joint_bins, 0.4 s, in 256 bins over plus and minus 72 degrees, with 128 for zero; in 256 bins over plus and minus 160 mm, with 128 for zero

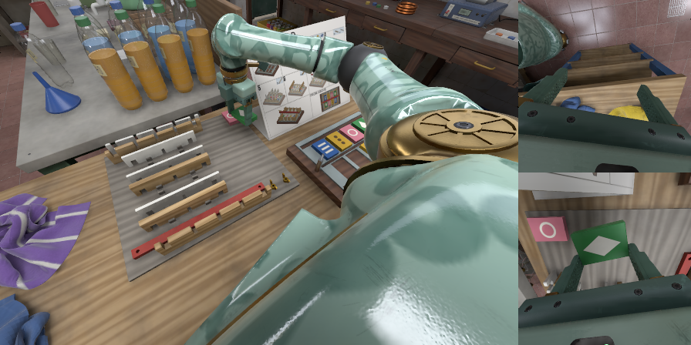R joints 79 60 -67 93 120 -119 164, 514 -382 930, 0 -2 -100, -100 7 0, 70. L joints 82 127 -72 117 135 -107 -10, 205 578 1012, 1 0 -100, 58 82 1, 110. Torso joints 286. Base. Head -48 54. Camera 136 -54 1311, 39 -44 -81, -74 -67 0

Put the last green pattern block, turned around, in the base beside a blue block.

125 146 134 161 138 124 94 134 128 128 128 128 128 128 128 255 128 128 128 128 128 128
